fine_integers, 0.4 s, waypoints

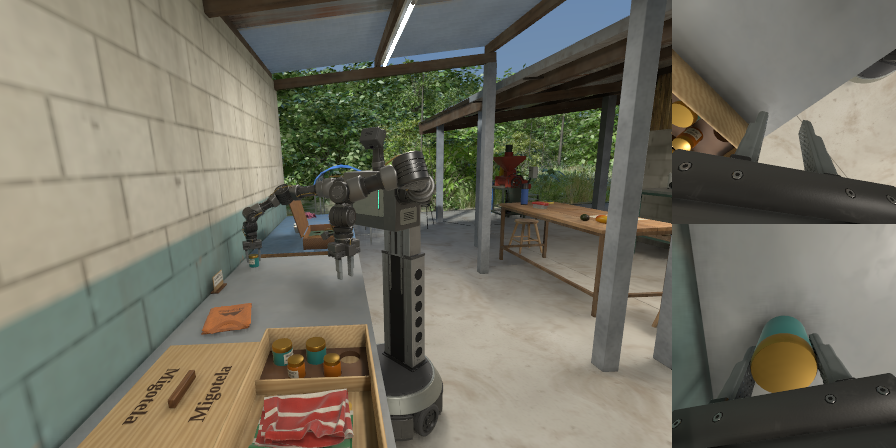R 454 -691 42, 0 1 -100, -95 32 0, 59. L 514 278 212, 0 0 -100, -100 -1 0, 38. Base. Camera 1179 1112 602, -60 -78 -19, -79 61 -5
45354,-69115,4205,-18295,25467,37,5902,51362,27835,21168,-22264,22127,7,3804,0,0,0

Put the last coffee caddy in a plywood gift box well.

45392,-69149,4680,-18292,25470,24,4924,51358,27866,21161,-22265,22129,3,3804,1,0,-4
